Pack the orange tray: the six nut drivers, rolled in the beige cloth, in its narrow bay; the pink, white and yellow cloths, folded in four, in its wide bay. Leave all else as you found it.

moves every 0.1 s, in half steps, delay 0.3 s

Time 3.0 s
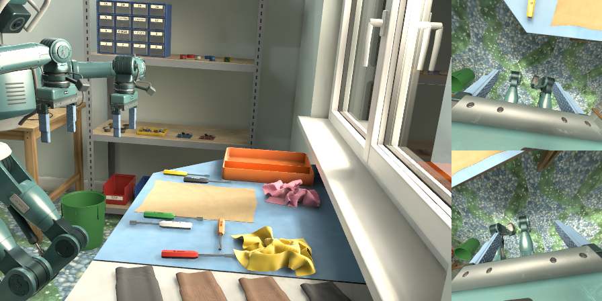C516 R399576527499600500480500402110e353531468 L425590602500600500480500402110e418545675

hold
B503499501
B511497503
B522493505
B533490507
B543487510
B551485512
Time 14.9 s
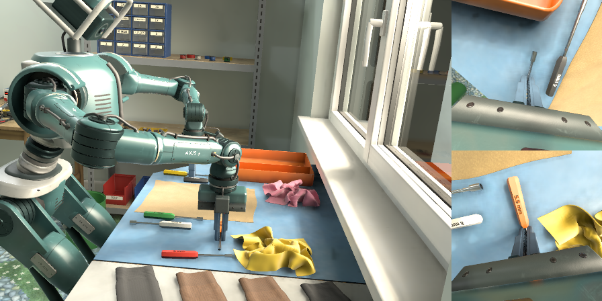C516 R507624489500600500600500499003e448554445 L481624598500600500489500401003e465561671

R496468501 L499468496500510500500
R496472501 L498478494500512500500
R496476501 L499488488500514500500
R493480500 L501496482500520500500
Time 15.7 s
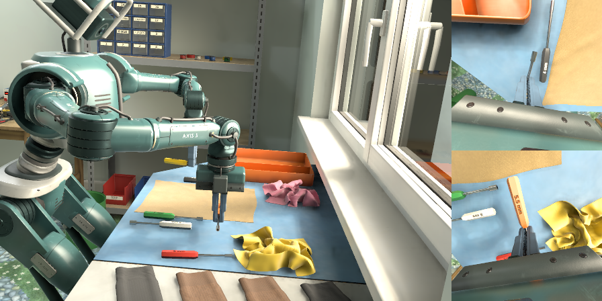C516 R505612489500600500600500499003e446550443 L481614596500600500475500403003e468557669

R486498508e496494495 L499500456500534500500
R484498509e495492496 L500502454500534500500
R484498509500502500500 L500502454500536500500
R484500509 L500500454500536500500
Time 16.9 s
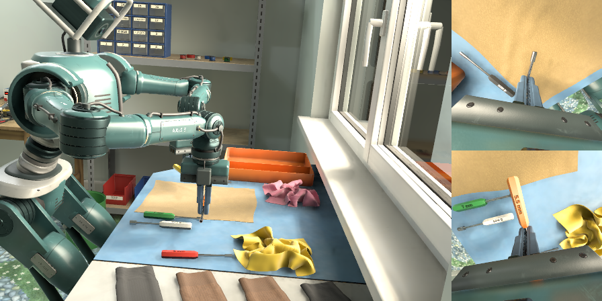C516 R496610494500600500600500496003e443549441 L481614568500600500415500448003e482557641

R477500515501502502500 L500502460500532500500
R480500513501502502500 L499502466500528500500
R489500508 L499502473500524500500
R495500504 L500502477500520500500
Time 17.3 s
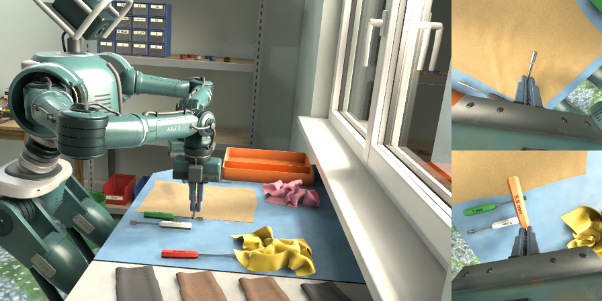C516 R491610498500600500600500494003e442549441 L480614557500600500403500475003e484557631

L499506486500516500500
L500512493499512498500
L501516494499510498500
L499518496500508500500
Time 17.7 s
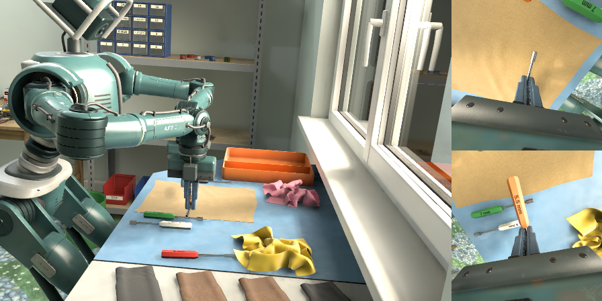C516 R488610500500600500600500493003e442549440 L480615550500600500400500494003e485557625

L499520496500508500500
L499522496500506500500
L500522497500506500500
L500520497
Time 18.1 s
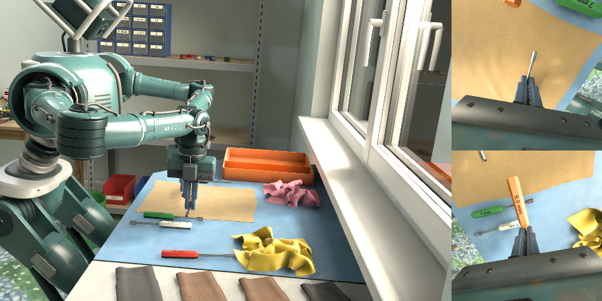C516 R488610500500600500600500493003e442549440 L480618549500600500400500503003e485559623

L500512497500502500500
L500504500
hold
hold
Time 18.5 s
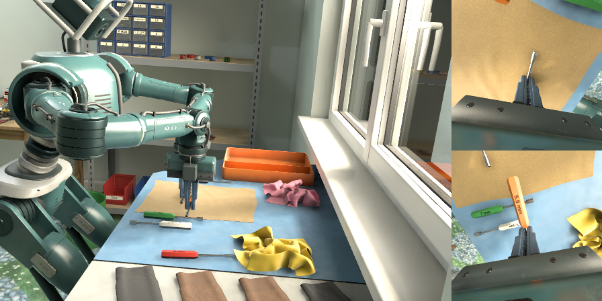C516 R488610500500600500600501493003e442549440 L480623548500600500400500507003e485561622

L500500500500500500510
hold
hold
hold
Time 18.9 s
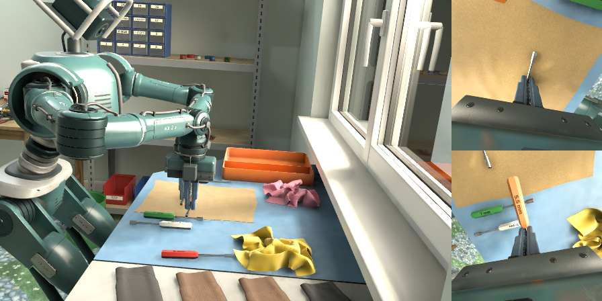C516 R488610500500600500600500493003e442549440 L480624548500600500400500507004e485561622

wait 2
R501500502 L500488500
R501500504 L498476501500498500500
R499500506 L500472503500496500500
R500498507 L501474504500496500500
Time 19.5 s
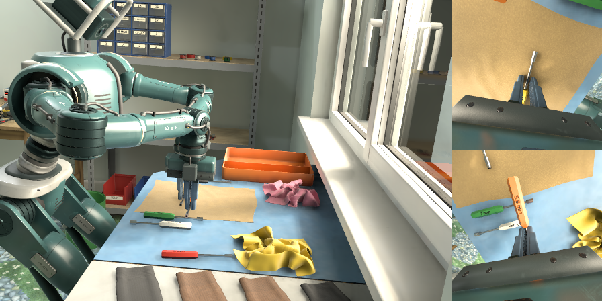C516 R488610500500600500600500493003e442549440 L480623548500600500400500508013e485561622

R500498507 L501478504500494500500
R502500509 L501482504500492500500
R500500510 L505486514501486502500e501486514
R500500510 L509490526501480502503
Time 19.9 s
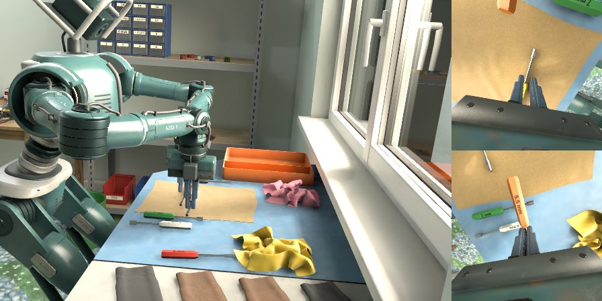C516 R488610502500600500600500493003e443549441 L480617549500600500400500505013e485559623

R501500512 L514492535500472500500
R501500512 L517494542500466500500
R500500513 L518496547500466500500
R499500516 L518496547500466500503
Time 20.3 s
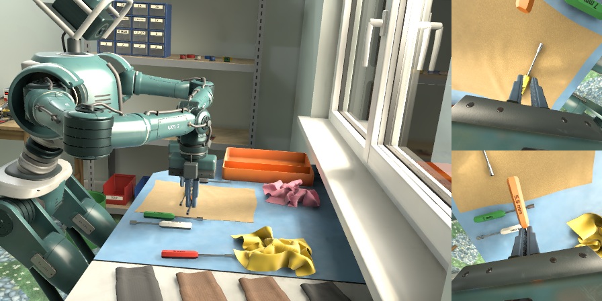C516 R488610504500600500600500493003e444549442 L482615553500600500400500492016e485556626

R499502521e514496509 L520496545500464500500
R498502524e517496512 L518496544500464500500
R497502530e521498514 L518496544500466500500
R497502532e522500519 L518498544500466500500
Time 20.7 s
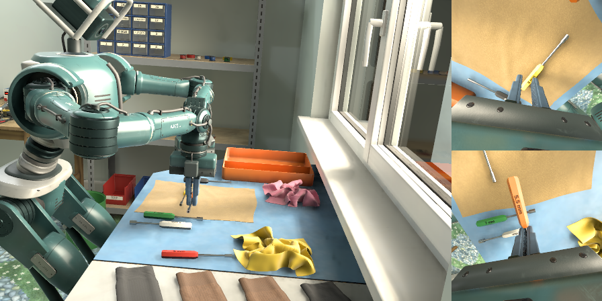C516 R488610507500600500600500493003e447549444 L486614563500600500406500466019e484556636

R498504537e525502523 L519498541500466500500
R497504540e527502525 L516498538500466500503
R495504546e529502528 L517498535500464500500
R494504552e531502534 L516500531500464500500
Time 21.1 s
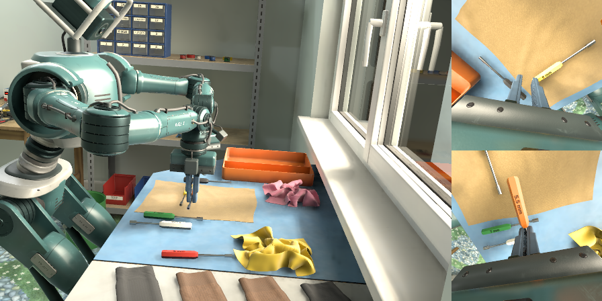C516 R488611514500600500600500493003e451549447 L490613572500600500419500442019e481556645

R494506555 L515502523500466500500
R495508556 L516504521500466500500
R495508556 L515506519500466500500
R496506554 L515506519500466500500
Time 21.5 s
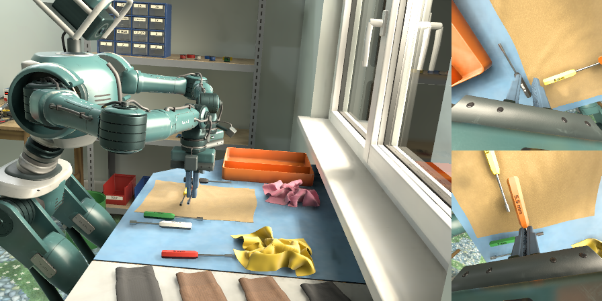C516 R487612524500600500600500493003e458549454 L493613580500600500437500422022e478556652

R496506551 L513508517500466500500
R496508548 L512510516500466500500
R497508540 L511510514500468500500
R499508531 L511510512500472500500
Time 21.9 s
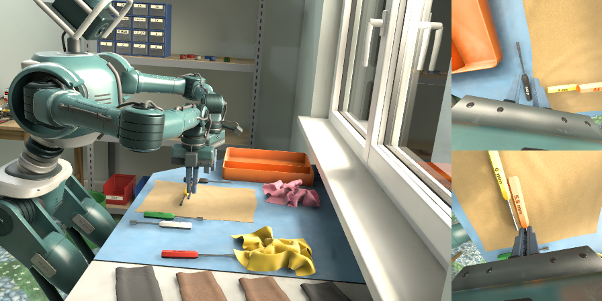C516 R486613536500600500600500493003e465551463 L497614584500600500460500408022e477557655

R499508521 L509510508500476500500e498498504
R501508514 L506508505500480500500
R500510510 L503508500500484500500
R500510510 L500508493500490500500
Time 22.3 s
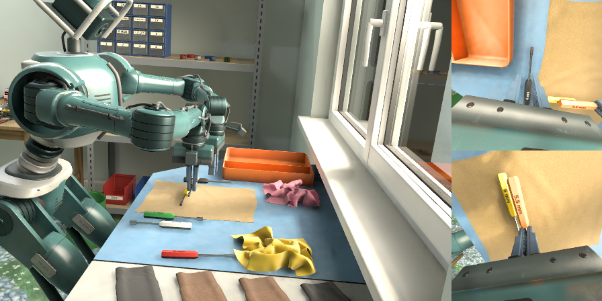C516 R485615545500600500600500493003e469553471 L499616587500600500482500402022e475558657

R500510507 L499508486500494500500
R501510504 L499508486500496500500
L498506491
R500502500
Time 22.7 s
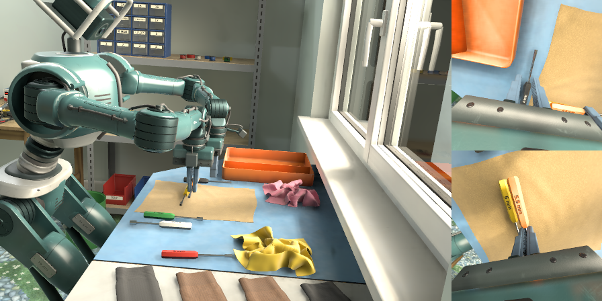C516 R485617547500600500600500493003e470554473 L500618586500600500493500400022e476558657

hold
hold
R500506500 L500506500
R500512500e501496502 L500512500500500500497
R500516500e500502500 L500516500
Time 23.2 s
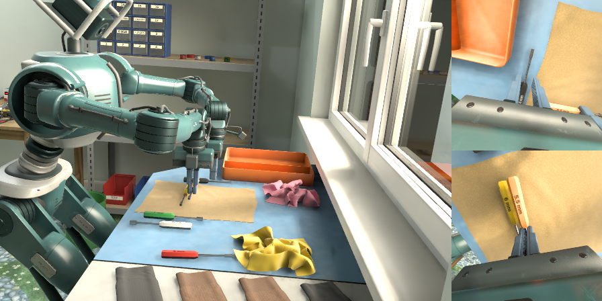C516 R485619547500600500600500493003e470555474 L499619584500600500494500400022e476559655

R500518500e501508504 L500516500500500500496
R497518500 L500516500
R498514501 L500514500
hold
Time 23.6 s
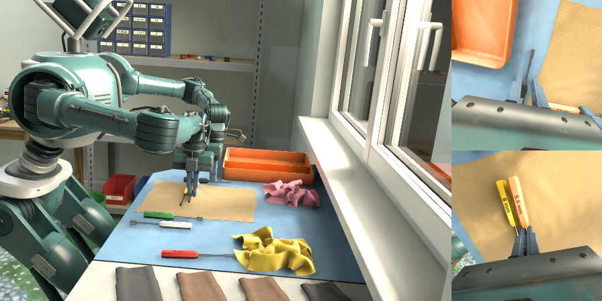C516 R485621547500600500600500493003e471555474 L499621584500600500494500400019e476560655

R500502500 L500502500
hold
hold
R500500500500500500510 L498500501500500500482
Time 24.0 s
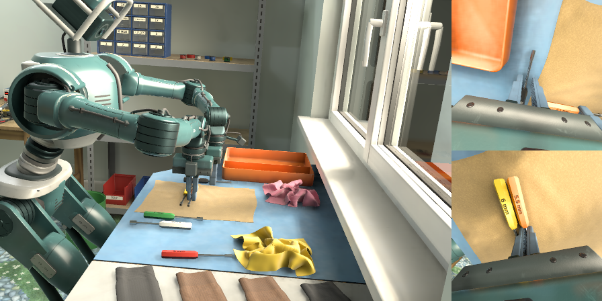C516 R485624547500600500600500493003e471556474 L499624584500600500494500400018e476562655

hold
L500500500
hold
R500500500500500500497
hold
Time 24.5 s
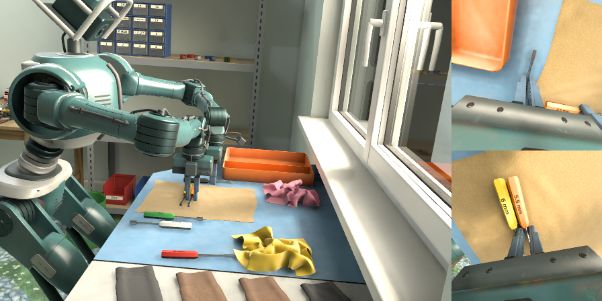C516 R485624547500600500600500493012e471556474 L499624585500600500494500400006e476562655

hold
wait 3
R500488500500502500503 L500486503
R500476500 L501474504500502500500
R499472498500502500500 L501468504500504500500
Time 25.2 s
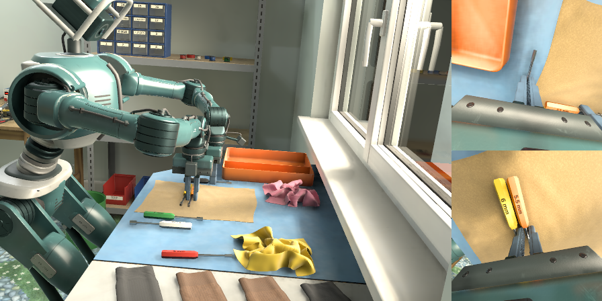C516 R485624547500600500600500493010e471556474 L499624585500600500494500400003e476562655

R499474496 L500470503500504500500
R499476496500504500500 L500472503500504500500
R499480496500506500500 L501474502500506500500
R498486487500510500500 L500478500500508500500
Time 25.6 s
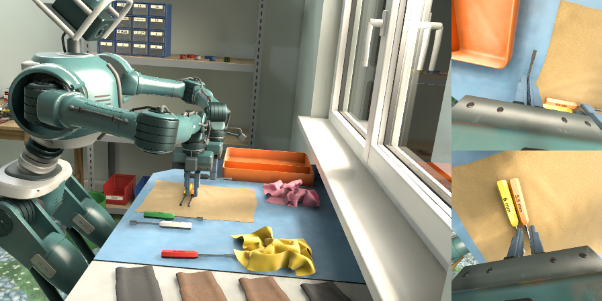C516 R485620547500600500600500491013e471554474 L499619585500600500492500400003e476560656

R493490475500514500503 L499482498501508502500
R489492466500520500500 L499490496501512502500e503486498
R486494458500526500505 L498494491500518500500
R482494451500530500500 L496496488500524500500
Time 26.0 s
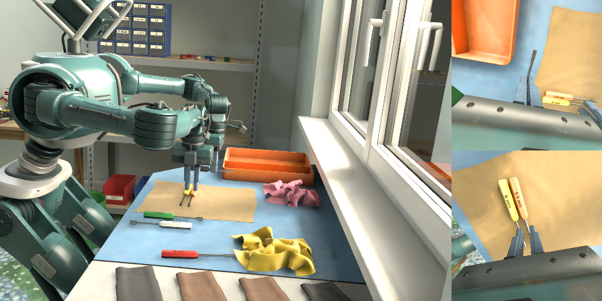C516 R485616546500600500599500488013e470552472 L500614585500600500489500401003e476557656

R480494447500532500500 L495498484500528500500
R480494445500534500500 L495498481500530500500
R479496443500534500504 L494498479500532500500
R479496446498534501500 L493498478500534500500
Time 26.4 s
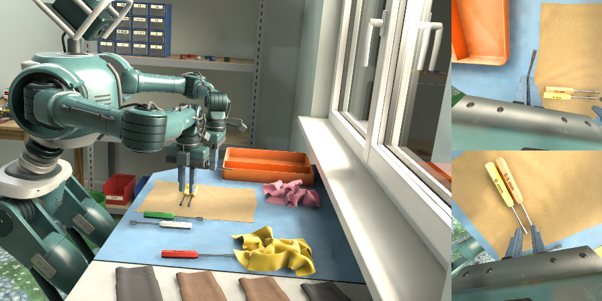C516 R482614537500600500595500468018e465552463 L499612584500600500475500403003e477555655

R480498447500534503500e459492456 L493498475500536500500
R481498452501534502500 L493498475500536500500
R483498458500532500500 L493498475500534500500
R485498464500530500500 L493500475500534500500
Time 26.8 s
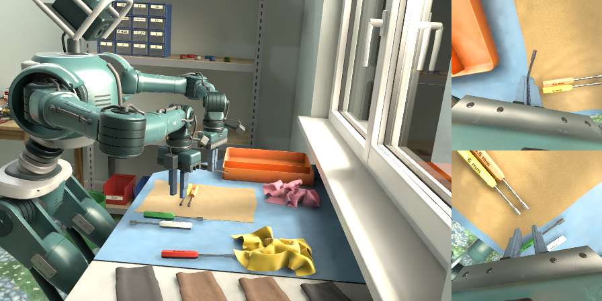C516 R477613526501600500585500448022e456551452 L498612580500600500455500411003e479555651

R486500468500530500500 L495500474500534500500
R487502473498532501500 L494500472500534500500
R487504477498532501500 L493500470500534500500
R489504478500532500500 L491502469500534500500
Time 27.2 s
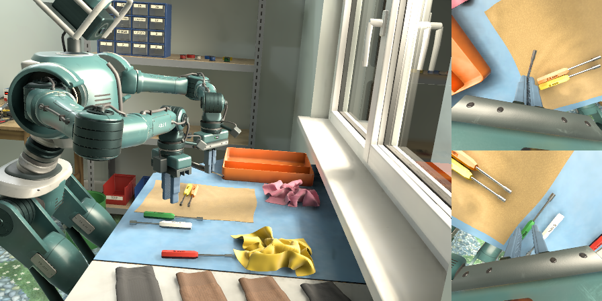C516 R473612515500600501567500426022e447550444 L496611574500600500430500428003e481555647

R489506478500534500500 L491502464500536500500
R489506478500534500500 L491504462500536500500
R490506480500532500500 L491504459500534500500
R489506483500532500500 L491504459500534500500e508498461
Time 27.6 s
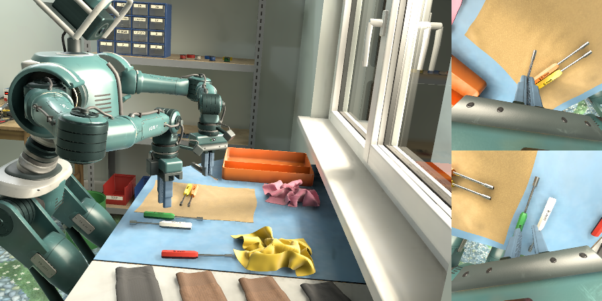C516 R470613509500600500547500412022e441551440 L495611567500600500414500449003e482555641

R491508484500530500500 L490506460499534498500e507496462
R491508484500528500500 L491506462499532498500
R492508486500526500500 L492508463500530500500
R493510490501522502500 L494508469500526500500
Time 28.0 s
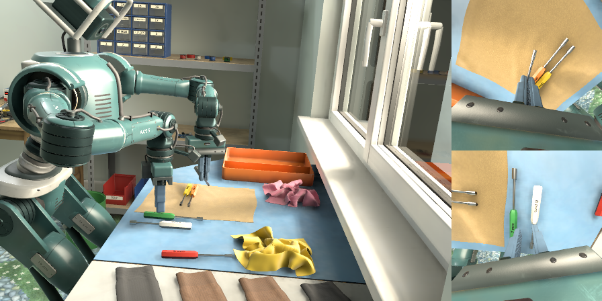C516 R468614505500600500526500403022e436552437 L493612560500600500404500471003e484556632

R494510492501518502500 L496508475500522500500
R496508495500512500500 L498510484500516500500
R499510498 L499512488500510500500
R500510500500502500500 L500516493500506500500
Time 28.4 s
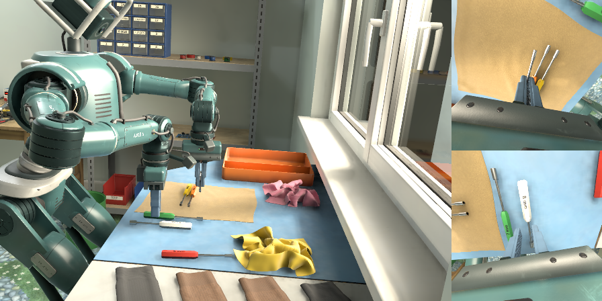C516 R466616502500600500503500400022e432552435 L491614551500600500400500497003e485556625

R501510502500502500500 L499516496500504500500
R501506502500502500500 L500510497
R500502500 L500504500
hold
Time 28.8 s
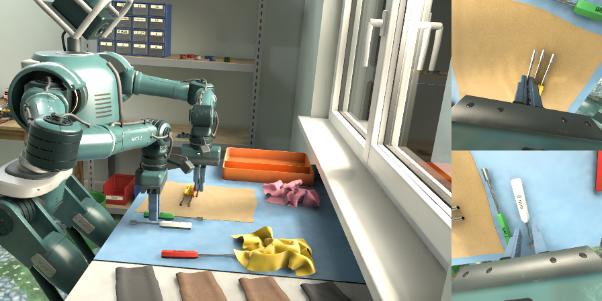C516 R465618502500600500498500400022e431553435 L490616548500600500400500506003e485557622

hold
R500506500 L500506500
R502514499 L500512500
R500518497 L500518500
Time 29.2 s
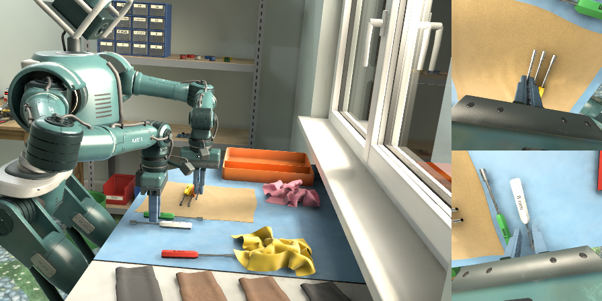C516 R465619502500600500497500400022e432554435 L490618547500600500400500507003e485558622

R500518497 L500518500
R502516499 L499518498
R502514499 L499514498
R502508499 L500508500
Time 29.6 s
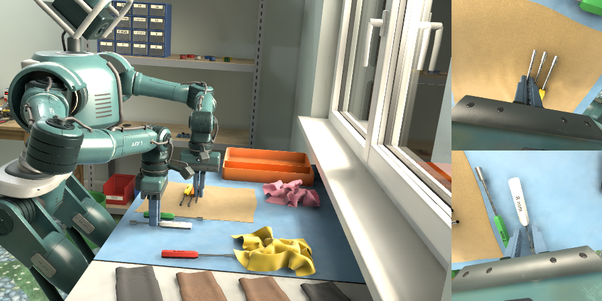C516 R465621501500600500497500400022e432555435 L490621548500600500400500507003e485560622

hold
hold
R500502500500500500478 L501500502500502500510
hold
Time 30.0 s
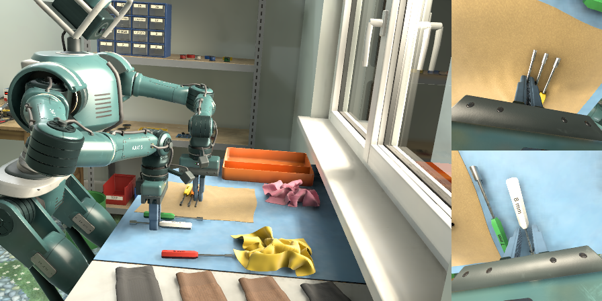C516 R466624501500600500497500400022e432556435 L490624547500600500400500507003e485561621

L500500500500500500500
hold
hold
R500502500
hold
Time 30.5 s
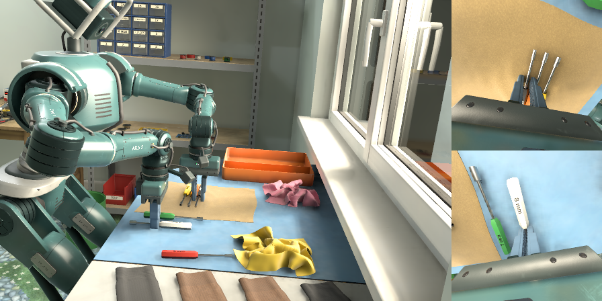C516 R466624501500600500497500400005e432556435 L490624548500600500400500508013e485561622

hold
R500488503500502500500 L500488500
R500476503500504500500 L501476502
R500468503500504500500 L500472503
R501468502500506500500 L498474504
R500470503500508500500e502484499 L500476503
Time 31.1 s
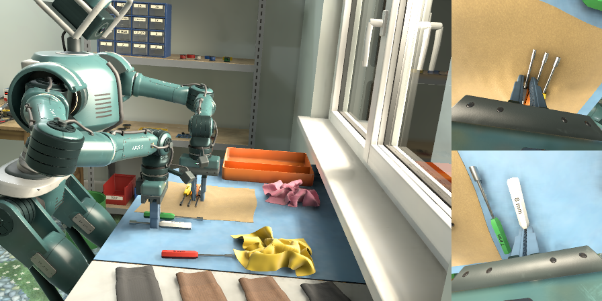C516 R466624501500600500496500400003e432555435 L490624548500600500400500508013e485561622

R500474503500508500500e503484500 L499478506e502482506
R501480504500508500500 L495484514
R500484507500508500500 L490488523500500500503
R502490513500514500500 L484492532
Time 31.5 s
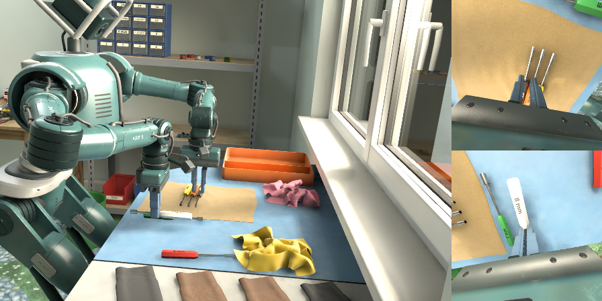C516 R466617502500600500492500400003e432553435 L490618548500600500400500508013e485558622

R507496520500522500500 L481492537
R509500526502526499500 L479492541
R511500532502530499500 L475494547500500500503
R514498535500534500500 L473494551
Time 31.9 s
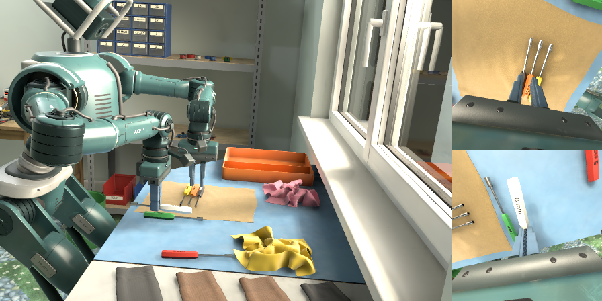C516 R466613503500600500483500401003e434551436 L488614553500600500400500508016e485556627

R515500536501534502500 L472494552
R515500539503534500500 L470494553
R515498539502536499500 L468496557501500502504
R515498539502536499500e536496528 L469496559
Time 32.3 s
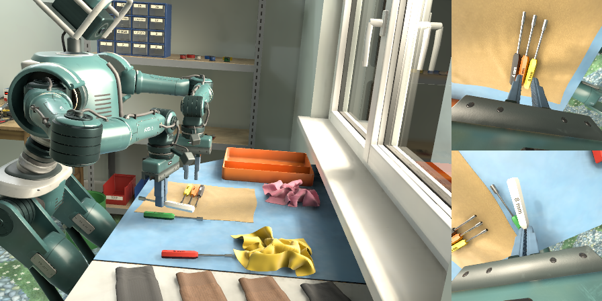C516 R468613509500600500465500407003e441552440 L483613562500600500400500508019e483555638

R516500541503536500500 L468496557e477488555
R516498541501536502500 L466496558502500499500
R516498541501536502500 L466496561502500499504
R516500541503536500500 L464498565
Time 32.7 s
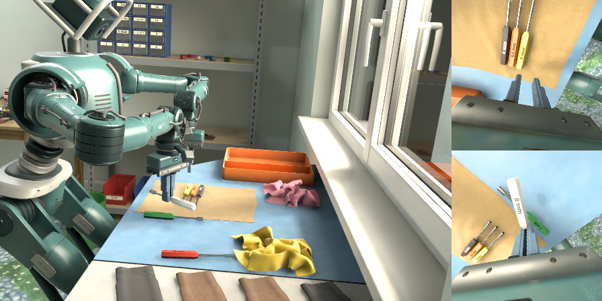C516 R472613518501600501438501422003e449552446 L476611575500600500400500508023e479555650

R516500541502536499500 L462498566
R516500541502536499500 L462500566
R514500542501536502500 L466500561
R514500542502536503500 L479500539
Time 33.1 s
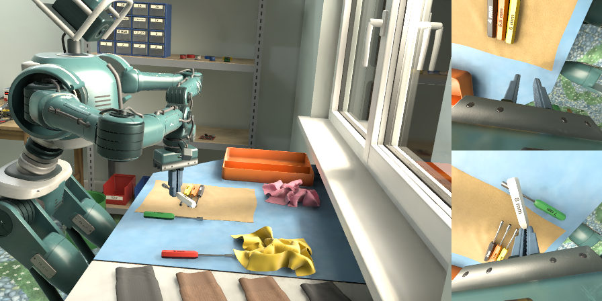C516 R475613526500600502421501439003e457553453 L469610587500600500400500507027e472553664

R514500542503536500500 L494500512500500500503
R515500539503534500500
R512498539503532500500
R509498536503530500500
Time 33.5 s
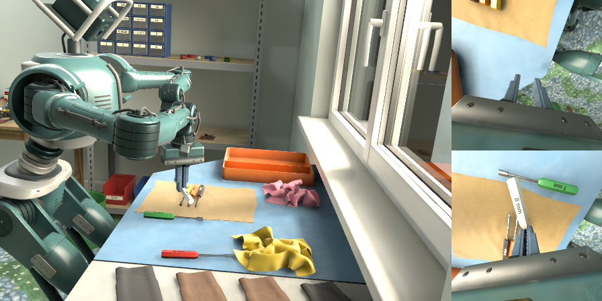C516 R479613537500600503406501466003e464554461 L461610601500600500400500508027e462553676

R508500534503524500500e513516530
R503502533502512499500e504578535
R501506522502510499500e482644536 L500500500
R503514508501514502500e473628531
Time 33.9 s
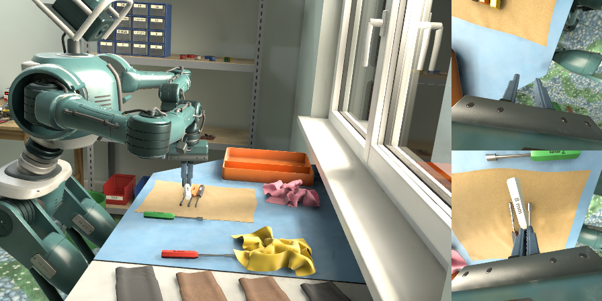C516 R481612544501600505401501488003e468555468 L461610601500600500400500507030e461553676

R504516505502514503500e482568519
R501516512503510500500e490536513
R501516512504506499500e488534514
R500512507502504499500e490526510
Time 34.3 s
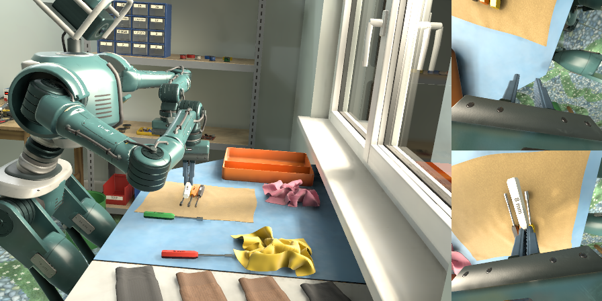C516 R483614550501600507400500502003e466578476 L462610601500600500400500507030e461553676

R500506503500502500500
hold
hold
hold
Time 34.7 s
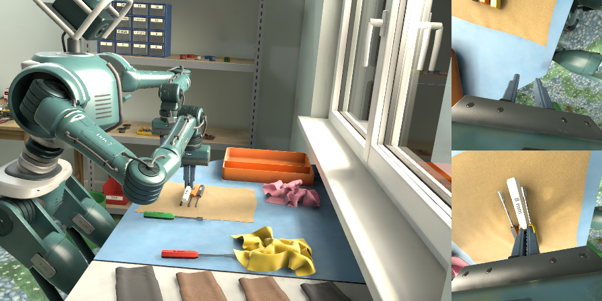C516 R483617552501600509400500508003e463585479 L462610601500600500400500507030e461553676

R500504500
R500510500
R500512500
R500510500
hold
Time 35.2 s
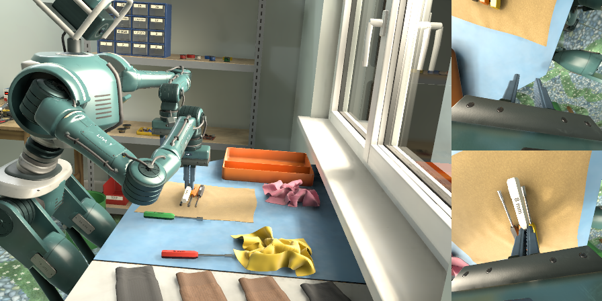C516 R483617552501600509400500508003e463585479 L461610601500600500400500507030e461553676

hold
R500500500
hold
R500500500500500500510
